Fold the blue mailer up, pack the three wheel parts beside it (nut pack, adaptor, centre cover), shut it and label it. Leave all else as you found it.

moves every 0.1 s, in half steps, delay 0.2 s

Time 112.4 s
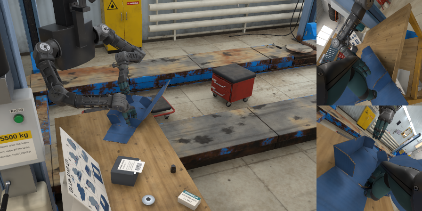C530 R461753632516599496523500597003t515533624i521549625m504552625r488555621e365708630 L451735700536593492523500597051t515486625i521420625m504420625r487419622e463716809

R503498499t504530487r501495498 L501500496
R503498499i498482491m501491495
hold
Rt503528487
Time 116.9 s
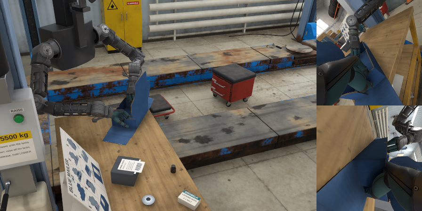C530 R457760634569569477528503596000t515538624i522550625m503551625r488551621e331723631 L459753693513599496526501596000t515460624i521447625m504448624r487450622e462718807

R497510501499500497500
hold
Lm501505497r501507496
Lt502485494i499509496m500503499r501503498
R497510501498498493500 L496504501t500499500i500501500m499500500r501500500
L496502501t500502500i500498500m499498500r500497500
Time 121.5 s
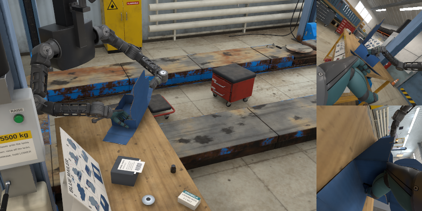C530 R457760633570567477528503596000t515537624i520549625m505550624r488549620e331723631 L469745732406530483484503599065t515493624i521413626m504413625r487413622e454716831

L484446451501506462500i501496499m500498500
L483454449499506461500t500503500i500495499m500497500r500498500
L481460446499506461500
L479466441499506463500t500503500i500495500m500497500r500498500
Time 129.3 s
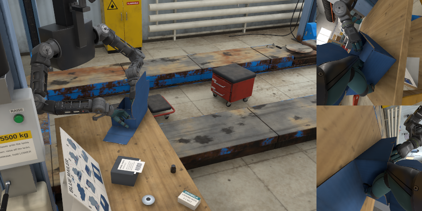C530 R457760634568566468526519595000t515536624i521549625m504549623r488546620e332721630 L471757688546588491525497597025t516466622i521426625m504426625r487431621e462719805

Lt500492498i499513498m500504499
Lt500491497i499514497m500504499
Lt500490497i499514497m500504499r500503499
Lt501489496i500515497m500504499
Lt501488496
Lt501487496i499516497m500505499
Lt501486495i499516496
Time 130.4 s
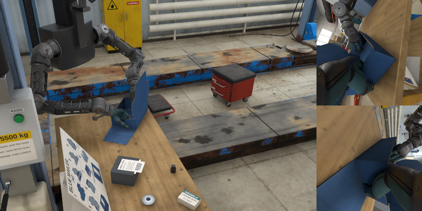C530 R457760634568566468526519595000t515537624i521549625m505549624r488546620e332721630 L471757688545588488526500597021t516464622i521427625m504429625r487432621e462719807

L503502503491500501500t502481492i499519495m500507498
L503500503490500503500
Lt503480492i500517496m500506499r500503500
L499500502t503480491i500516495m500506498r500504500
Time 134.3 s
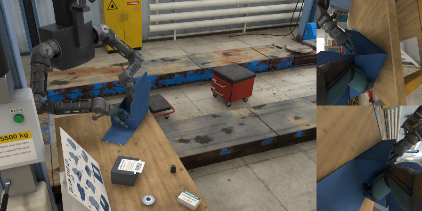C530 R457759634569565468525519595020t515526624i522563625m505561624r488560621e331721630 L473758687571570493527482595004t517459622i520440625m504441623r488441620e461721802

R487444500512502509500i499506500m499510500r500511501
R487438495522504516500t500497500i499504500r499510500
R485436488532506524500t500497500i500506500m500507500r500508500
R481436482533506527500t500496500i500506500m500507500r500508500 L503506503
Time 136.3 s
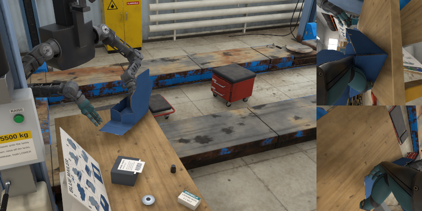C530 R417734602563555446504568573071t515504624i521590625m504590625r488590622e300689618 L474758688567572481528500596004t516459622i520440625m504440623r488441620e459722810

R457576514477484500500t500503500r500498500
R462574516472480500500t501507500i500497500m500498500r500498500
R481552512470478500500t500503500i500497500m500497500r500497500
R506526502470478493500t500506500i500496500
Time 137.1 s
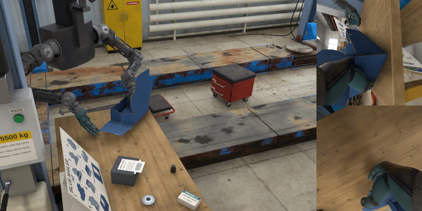C530 R417748603582528450494591541059t515511624i521584625m504585625r488585622e295690620 L474758688567572481528500596004t516459622i520440625m504440623r488441620e459721810

R525478496481482493500t500497500i500501500m500501500r500501500 L500508500514500492500
R509476503486482497500t500493500i500503500r500502500 L499508497516500491500
R512476509491482497500 L497508497517500489500
R508484507 L497508497519500490500
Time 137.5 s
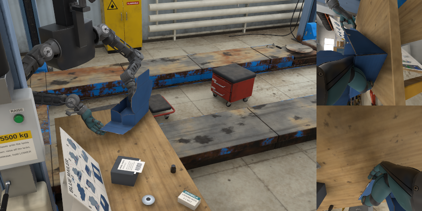C530 R426743602590516459495596526058t515511624i521584625m504585625r488587622e298693620 L474758688569571486529491595004t516459622i520440625m504440623r488442620e460721807

Rr499499500 L497508497518498492500
L499508497512498491500
R499500502
Rr498498500 Lt502477489m500505498r500501500
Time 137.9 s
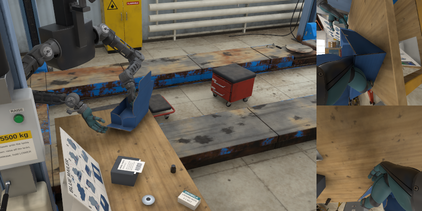C530 R427740603592514463495597524063t515508624i521586625m504586625r488588622e299692620 L473758687571569491530481594004t517458622i520438625m504440623r488442620e461721802

Rr498498500
R501496503501498498500t500498500i500502500m500503500r498500500
R509480503503492497500
R519462507506486496500t500496500i500504500m500504500r498503500
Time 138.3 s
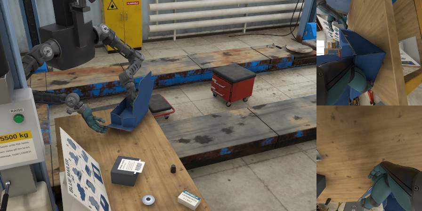C530 R427740603592513463495597524064t515508624i521586625m504586625r488587622e299692620 L473758687571569491530481594004t517458622i520438625m504440623r488442620e461721802

R523452506508484496500
R521456508508484496500i500502500r498502500
R512472507505490498500r498501500 Lt501478489i501519493r500501500
L499508502
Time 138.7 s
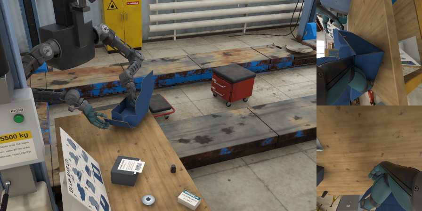C530 R432731605596512474495596527071t515504624i521590625m504590625r488590622e300690618 L473758687572569490530482594004t517458622i519437625m504440623r488443620e461721803

hold
hold
R498518487482500502500t500501500i500499500m500499500r498499500
R495540473467500503500t500502500r499497500 Li499519493r500501500
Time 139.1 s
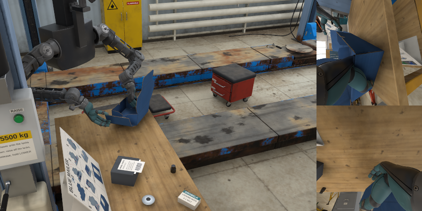C530 R433730605596512476495596527071t515504624i521590625m504590625r488591622e300690618 L473757687572568489530483594004t518458622i521437625m504441623r488444620e461721803

R491564478473506505500t500507500i500497500m500498500r500497500
R485574488485510507500t500509500i500496500m500498500r501499500
R478562496494514511500t500500501i500499500r501498500 L501510504505496498500
R468540501503518516500t500495500i500502500m500501500r501500500
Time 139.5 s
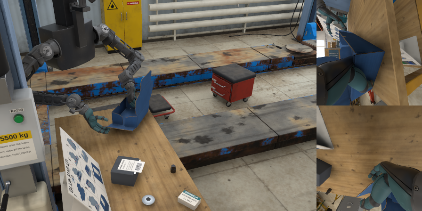C530 R431742600595510471492599508063t515509624i521587625m504588625r487589622e301695620 L473758687572569492529481594004t518458622i521438625m504441623r488444620e461721801

R443508511519520524500 Lt499478489r500502500
R427478520532522529500t500496500i500502500m500502500r500501500
R455442524535520528500t500498500i500501500r500501500
R499418525537516522500 L502508507r501500500
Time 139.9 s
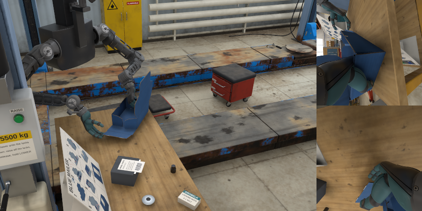C530 R419745602587529460478595522069t515505624i521589625m504589625r488589622e298690619 L473758687572569494527480594004t517459622i521439625m504441623r487444621e461721800

R546430521537510516500 L502508507
R575456515534508512500i500501500m500501500r500501500
R603478516533508510500 Lr500503499
R616494519533508510500t500498500i500502500m500502500r500502500
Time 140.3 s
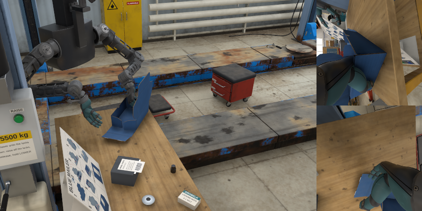C530 R426732605578550462470583548071t515504624i521590625m504590625r488590622e311695617 L473758687572569494527479594004t517459622i521439625m504441623r488443621e461721800

R618510522533508510500
R609520521531508509500
R583534513530508511500
R556548504529508513500
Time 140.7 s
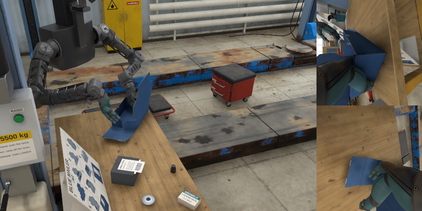C530 R451734610571564472467566568074t515502624i521592625m504592625r488592622e342704619 L473758687572569494527479594004t517459622i521439625m504441623r488443621e461721800

R535568498529506513500
R523576496527504512500
R510552497516504508500
R503518499506502502500
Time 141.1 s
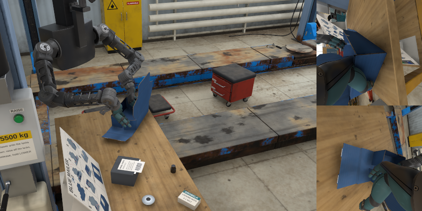C530 R460748610563576485465545582075t515502624i521592625m504592625r488592622e357706625 L473758687572569494527479594004t517459622i521439625m504441623r488444621e461721800

hold
hold
R492504523509506510500
R486508544522510521500
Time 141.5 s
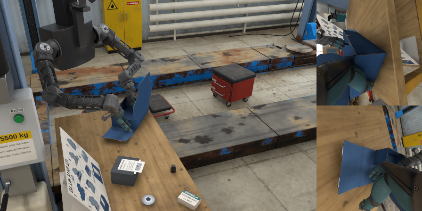C530 R460750610562577487465543583075t515502624i521592625m504592625r488592622e358706626 L473758687572569494527479594004t517459622i521439625m504441623r488444621e461721800

R494508547525510530500
R503506537520510537500
R504500531509520533500
R497496525496532524500r499501500
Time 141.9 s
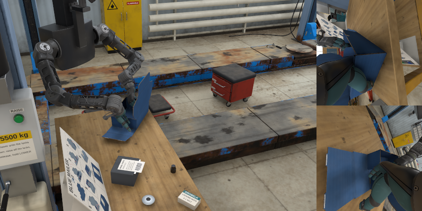C530 R458752619544590496465521591075t515502624i521592625m504592625r488592622e366705629 L473758687572569494527479594004t517459622i521439625m504441623r488444621e461721800

R496498528488530510500
R505498534487522500500
R505498527494512498500
Rr500501500
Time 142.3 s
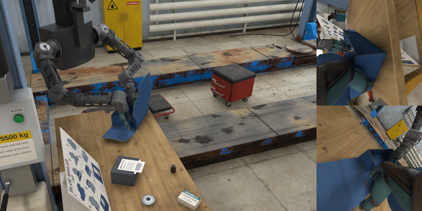C530 R458752624533593482483525595075t515502624i521592625m504592625r487592622e365707629 L473758687572569494527479594004t517459623i521439625m504441623r488444621e461721801

hold
Rr500501500
hold
hold
hold
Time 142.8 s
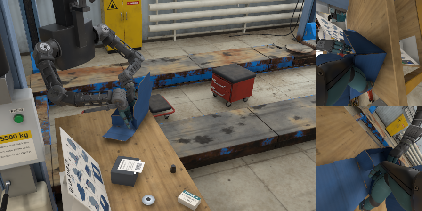C530 R458751626533593481484525596075t515502624i521592625m504592625r488593622e364708629 L473758687572569494527479594004t517459623i521439625m504441623r488444620e461721800

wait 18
Lr500503498
hold
hold
Rr499500499 Lt499478490i499516494r501504498
hold
hold
hold
hold
Rr500500501
hold
hold
hold
hold
Rr501500500
hold
hold
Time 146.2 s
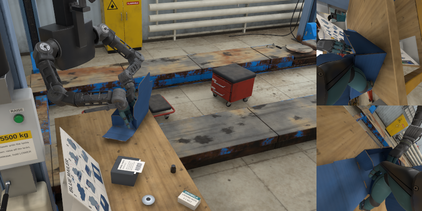C530 R458751626533593481484525596075t515502624i521592625m504592625r487592622e364708629 L473758687572569494527479594004t517460623i521440625m504441623r488444620e461721800

hold
hold
Rr499500500
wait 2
R498500499
R490488486
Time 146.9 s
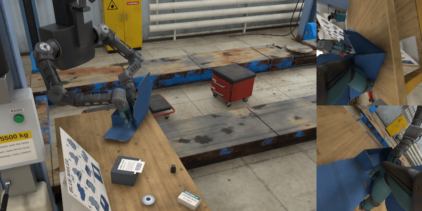C530 R458751626533593481484525596075t515502624i521592625m504592625r488592622e364708629 L473758687572569494527479594004t517460623i521440625m504441623r488444620e461721800

R483468470
R484440469
R486420474497500497500
R472426473484494490500e465474468 Lt500477489m501504498r500503499
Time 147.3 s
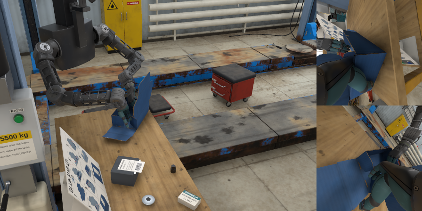C530 R456746621533593481484525596075t515502624i521592625m504592625r487592622e363705627 L473758687572569495527479594004t517460623i521440625m504441623r488444620e461721801

R448446468472486483500t500501500m500499500r500499500 Le503496503
R414462460467484479500i500499500
R392474456465484479500i500499500 L501508504499502497500
R394498463464484483500t500505500i500497500m500498500r500499500 L500508506492502499500
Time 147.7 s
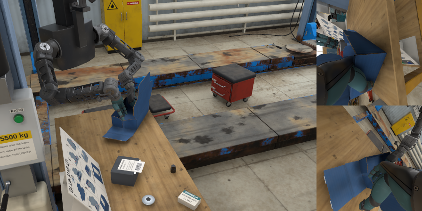C530 R448731614543585471481540590074t515502624i521592625m504591625r487592622e348701619 L473758687572569494527479594004t517460623i521440625m505441623r488444620e461721800

R408520477465484485500t500501500i500501500m500499500 L501508509484500503500
R416530486467484486500t500505500i500498500m500498500 L502508511480500503500
R419528488469484486500t500499500i500501500m500501500 L502508511480500503500
R450516492479490492500i500499500m500501500 L500508506
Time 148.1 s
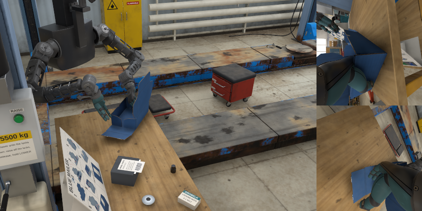C530 R427731607558568456479565573070t515505624i521590625m504590625r487591622e318698616 L474758687570570489528487595004t517460623i521440625m505441623r488444620e460721805

R484504498494496498500m500501500
hold
Rt500499500
hold
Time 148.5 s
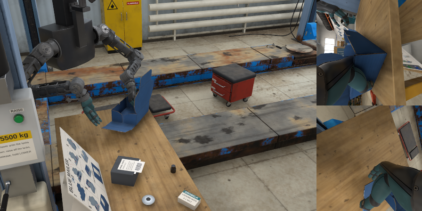C530 R419734605565560452478574563071t515504624i521590625m504590625r487591622e308693617 L474758688569571484528495596004t517460623i521440625m505441623r488444620e460721808

hold
R486534493489492494500t500503500i500499500m500499500r500498500
R471562485481484489500t501508500i500496500m500498500r500496500
R474556484478480485500t500504500i500498500
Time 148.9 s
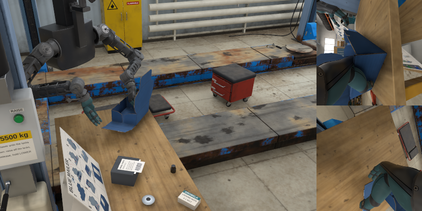C530 R418736604566557452478577560071t515504624i521590625m504590625r487591622e306693617 L474758688569571484528495596004t517460623i521440625m505441623r488444620e460721808

R492530486475480482500t500510500i500493500m500496500
R513512488473480480500t500498500i500499500m500497500
R532502488475478476500t500498500m500500501r500499500
R555492488475476474500m500499500
